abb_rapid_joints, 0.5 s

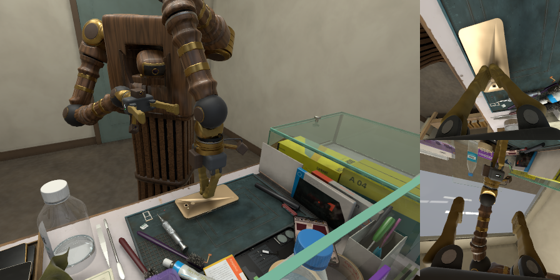R joints 24 16 115 125 -4 33 31, 350 147 196, 50 86 -1, -86 50 0, 95. L joints 120 -11 -23 104 58 -31 78, 444 312 38, 0 0 -100, 71 70 0, 0. Torso joints 360. Camera 896 417 397, -88 -20 -42, -24 97 4
T_ROB_R: MoveAbsJ [23.9,15.5,115.2,125.5,-4.2,33.3,30.9], vmax, fine, tool0;
T_ROB_R: g_MoveTo 95.3;
T_ROB_L: MoveAbsJ [119.5,-10.8,-23.3,104.2,58.4,-30.5,77.9], vmax, fine, tool0;
T_ROB_L: g_MoveTo 0.0;
Set_torso [360.2];

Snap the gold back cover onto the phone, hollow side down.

T_ROB_R: MoveAbsJ [24.0,15.5,115.2,125.3,-4.1,33.3,31.0], vmax, fine, tool0;
T_ROB_L: MoveAbsJ [116.0,-9.3,-22.1,102.0,59.4,-28.3,77.2], vmax, fine, tool0;
T_ROB_L: g_MoveTo 1.2;
